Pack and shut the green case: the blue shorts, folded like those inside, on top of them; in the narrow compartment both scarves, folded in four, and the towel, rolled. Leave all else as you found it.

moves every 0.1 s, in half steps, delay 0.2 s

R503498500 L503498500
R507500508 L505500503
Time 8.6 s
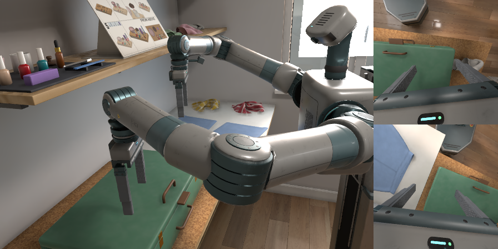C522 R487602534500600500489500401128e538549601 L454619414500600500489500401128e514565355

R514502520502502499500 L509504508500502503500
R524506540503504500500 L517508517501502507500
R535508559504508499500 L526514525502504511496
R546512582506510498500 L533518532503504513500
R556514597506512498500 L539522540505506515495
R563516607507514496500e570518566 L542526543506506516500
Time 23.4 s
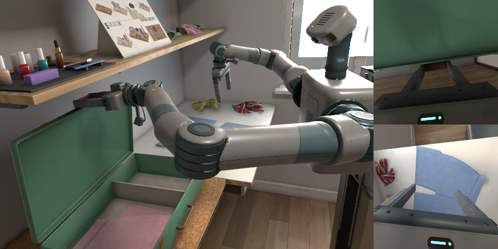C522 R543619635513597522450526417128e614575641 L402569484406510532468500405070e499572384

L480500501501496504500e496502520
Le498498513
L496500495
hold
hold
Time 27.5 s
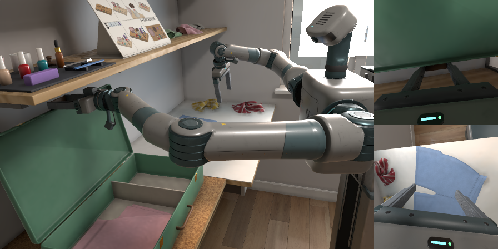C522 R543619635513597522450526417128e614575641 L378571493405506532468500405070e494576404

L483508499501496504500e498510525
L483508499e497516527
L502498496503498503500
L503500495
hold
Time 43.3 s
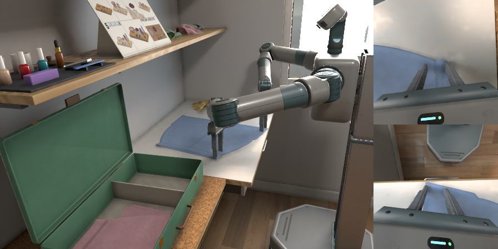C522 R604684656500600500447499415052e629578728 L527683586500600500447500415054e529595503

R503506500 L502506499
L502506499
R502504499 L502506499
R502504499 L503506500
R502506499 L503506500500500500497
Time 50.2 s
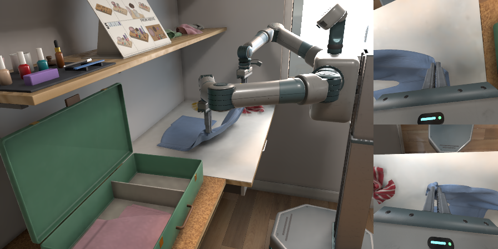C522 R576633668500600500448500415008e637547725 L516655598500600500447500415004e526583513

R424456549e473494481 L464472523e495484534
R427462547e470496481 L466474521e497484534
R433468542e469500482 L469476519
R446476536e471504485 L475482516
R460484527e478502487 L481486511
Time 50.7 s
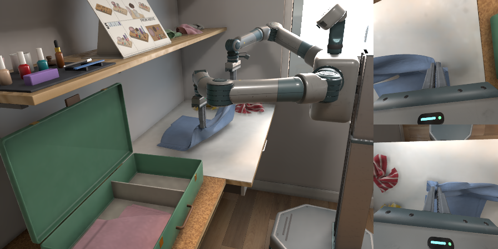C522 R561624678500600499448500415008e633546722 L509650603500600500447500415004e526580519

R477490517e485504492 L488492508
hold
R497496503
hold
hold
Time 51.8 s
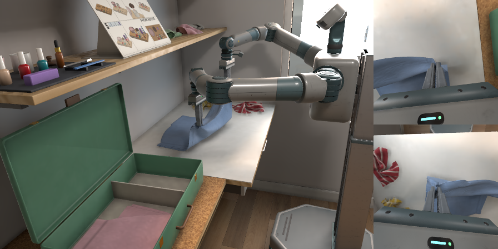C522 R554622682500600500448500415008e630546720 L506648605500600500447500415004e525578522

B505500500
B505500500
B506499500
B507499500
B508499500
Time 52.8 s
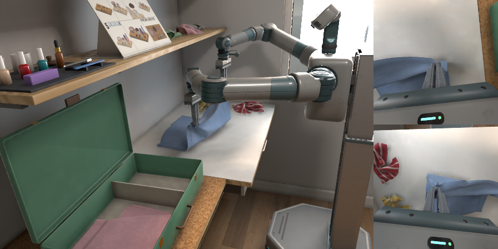C522 R548622685500600500448500415008e625546724 L500648608500600500447500415004e520578525

B510499500
B511499500
B511499500
B511499500
L502498499 B511499500
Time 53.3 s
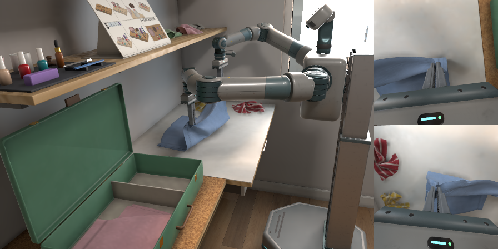C522 R543622688500600500448500415008e619546726 L496648611500600500447500415004e515578528

B511499500
B510499500
B509499501
B509499501
B509499500
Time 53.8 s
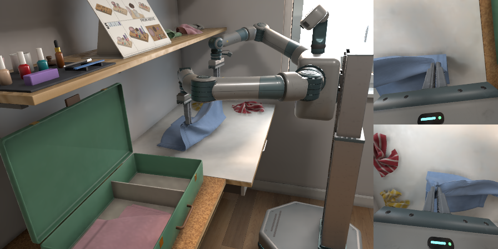C522 R538622691500600500448500415008e615546729 L491648614500600500447500415004e510578531

B508499500
B507499500
B506499500
B505500500
B504500500
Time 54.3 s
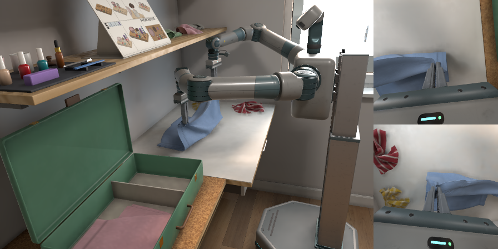C522 R534622693500600500448500415008e611546732 L487648616500600500447500415004e507578533

B503500500
B502500500
hold
hold
hold
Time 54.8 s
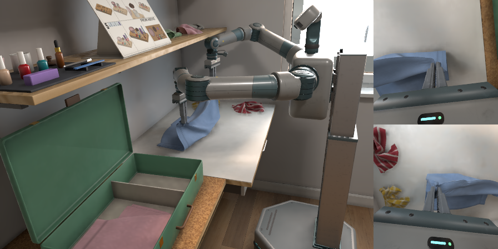C522 R533622694500600500448500415008e609546733 L485648617500600500447500415004e505578534

hold
hold
hold
hold
hold
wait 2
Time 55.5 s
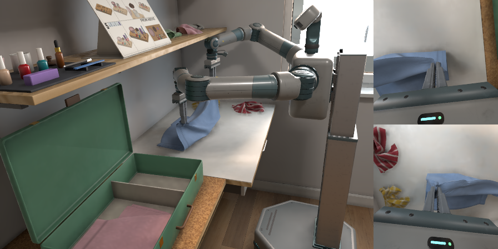C522 R533622694500600500448500415008e609546733 L485648617500600500447500415004e505578534

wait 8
R500504500501500502500
R498510501504500505500 L500500503
R494520505506500510500 L498500504
R491528511509500513500 L495502507
R483532514510502518500 L489502509
R477532520510502518500 L486502512
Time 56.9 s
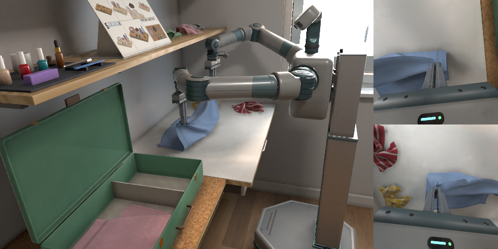C522 R532624695497600502448500415008e609546733 L485649618500600500447500415004e505578534

R467526523510502515500 L480504514
R459520529509500513500 L476504515
R448514534508500512500 L473504518
R440512538506500510500e475516490 L469504519
R434512540506500510500e469516485 L466504521
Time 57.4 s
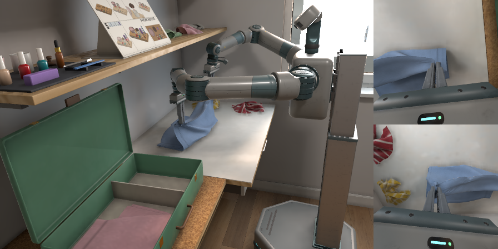C522 R526630699487599508447500415008e609549734 L481650620500600500447500415004e505579538

R433512542506500510500 L466504521
R433512542506500510500 L466506521
R437514541 L467508520
R440518538505500506500 L467512520
R440522538 L469516522
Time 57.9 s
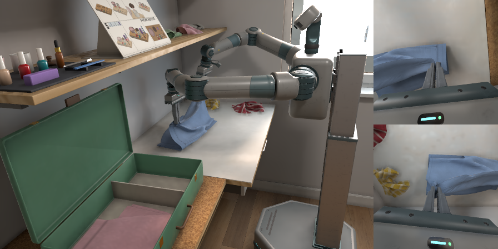C522 R513633707481597512447500415008e604552732 L474651625500600500447500415004e505581544

R442526537504500505500 L467522520
R445530537 L470524520
R446530536502500506500 L472526519
R449534533 L473526518
R452536530 L476528515
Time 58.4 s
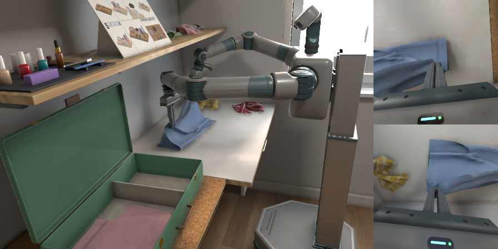C522 R501638715479597514447500415008e597558729 L467655629500600500448500415004e505583551

R457540529503500503500 L478528514
R458544528 L479530513
R460550527 L481530511e507516539
R463554524 L482530510
R464558523 L485530510
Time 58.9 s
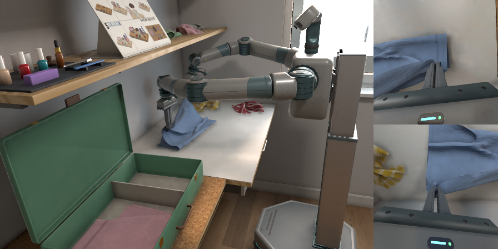C522 R491646721477596514447500415008e591565725 L462661632500600500447500415004e506587558

R469562522 L485532507
R470562518 L488532508
R475562516 L490534506
R479564513 L491534505
R484564511 L491536505
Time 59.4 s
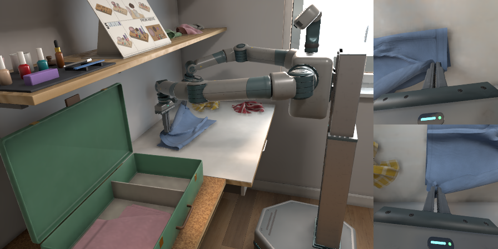C522 R484658725477596514447500415008e584575720 L459668634500600500447500415004e507590563

R487566509 L492534507
R489562509 L494534505
R492558507 L497532503
R495546504 L497524500
R498534501 L500518500
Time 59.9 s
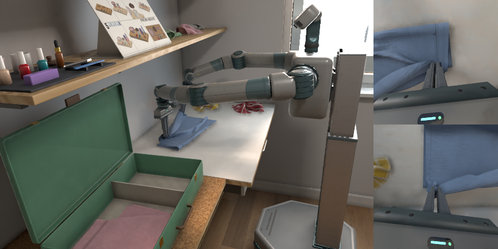C522 R480672728477596514447500415008e580585715 L457676636500600500448500415004e508595567

R500518500 L502510499
hold
hold
hold
R504498499
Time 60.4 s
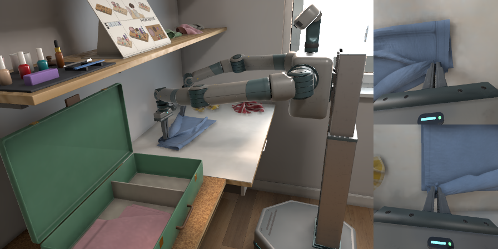C522 R479677728476596515447500415008e578590713 L456679636500600500447500415004e509597569

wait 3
R504496499
R506496498
hold
L505496496
R504496499
hold
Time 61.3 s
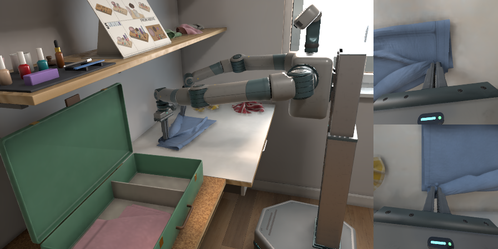C522 R479677728476596515447500415008e578590713 L456679636500600500447500415004e509597569

L503498497
hold
R504494499500502500500 L503496497500498500500
R507490496498506501500 L506494498499494498500
R510480494495512504500 L509488495500488497500
R516472491491520505500 L512482492502480496500
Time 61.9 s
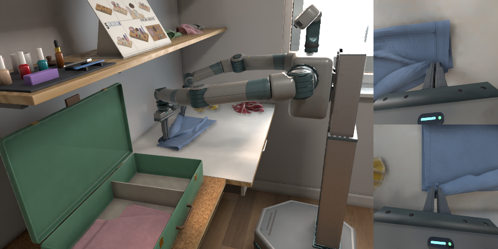C522 R480677728476596515447500415008e579590714 L456679636500600500448500415004e509597568

R519462492488528508500 L516478489503472497500
R522454486485534510500 L520474486505466496500e490490477
R524450485485538510500e526462530 L522472486503462495500e494486471
R525448484484540511500 L522470486505458493500e492486475
R525448484484540511500 L522468486505458493500
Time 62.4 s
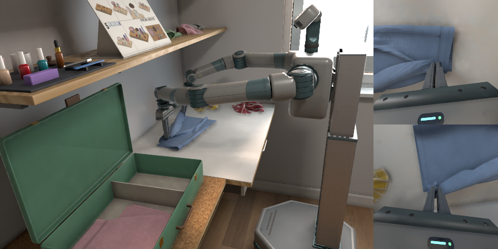C522 R482671727474596512434492426008e582585718 L459676634502600502462503407004e508596565

R528450484484540511500 L521470485505456493500
R530450482484540511500 L524472485505458493500
R530450482484540511500 L524472485505458493500
R530452482482540510500 L522472486505458493500
R528452484482540510500 L522470486505458493500
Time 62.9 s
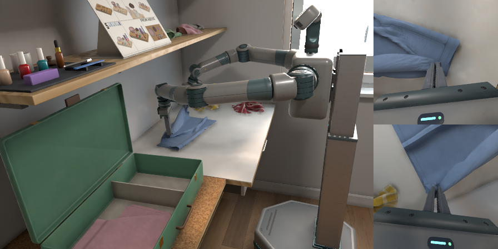C522 R487662724470595509417479448008e590576726 L463670632505600506491507401004e506593557

R530452482482540510500 L522472486503458492500
R530452482484540511500 L521472485503458492500
R531454481481540511500 L523472483503458492500e497490471
R531454481479540510500 L523472483502458490500e500488469
R533456480478540508500 L524472485504458489500e498488473
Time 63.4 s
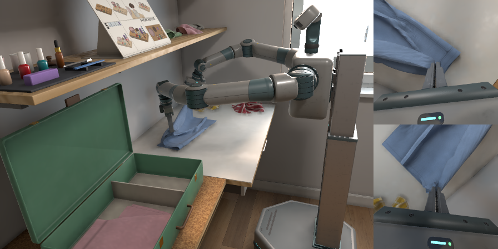C522 R492653720465593507409467475004e597570732 L467665629507599511519509402004e505591549

R533454480478538508500 L525472484502458487500
R534456479478538508500 L524472485502458487500
R536456480478538511500 L525472484501458489500
R537458479478538511500 L524472485501460489500
R537460479478538508500e536478517 L525474484501460489500
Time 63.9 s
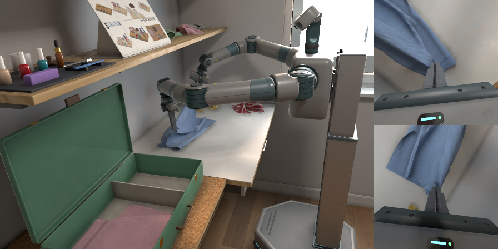C522 R498644716460592504408460505004e605565737 L471660626511598516547509412004e505589541

R537460479478538508500 L523474483502460487500
R536460477478540508500 L523476483502458487500
R537464479478540508500 L523478483502458487500
R537464479478540508500 L521480485501458489500
R536466480477538507500 L521482485500460487500
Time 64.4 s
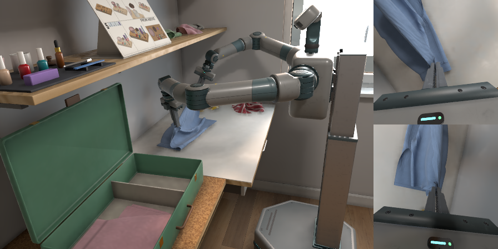C522 R505637712455589501417458535004e613560741 L475655624514597521570505428004e505587534

R536468480475538508500 L521482485500460487500
R536470480475538508500 L521484485498460486500
R536472480475538508500 L521484485498460486500
R534472479475536508500e529492509 L520484486497460484500
R534472479474536507500 L520486486497460484500e503494482
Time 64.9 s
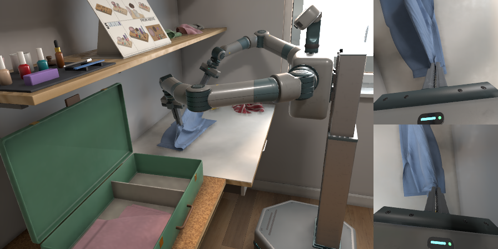C522 R512631708450587499432462562004e621558744 L479652621516595525587499450004e506587528

R536472480474536507500 L520488486497460484500e505492478
R536474480475538505500 L518488487498460486500
R534478481475536505500 L518488487498462486500
R531480484478534505500 L515490487497466487500
R526482488481528506500 L512492490498470489500
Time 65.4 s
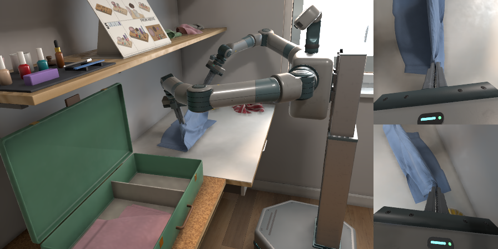C522 R518626704446584497451472583004e628557747 L483649619519594529596488475004e506585523

R522486489485522505500 L509494492498476491500
R515490493490516503500 L506496495
R509494495 L505496496500490497500
hold
hold
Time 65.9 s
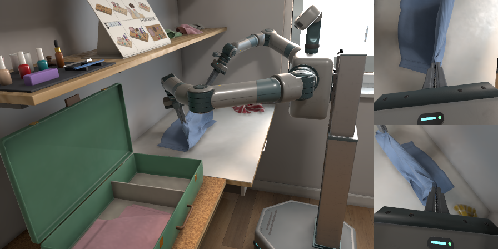C522 R522623702443582497467481592004e633557748 L485648618520593531598482492004e507585519

hold
hold
hold
hold
hold
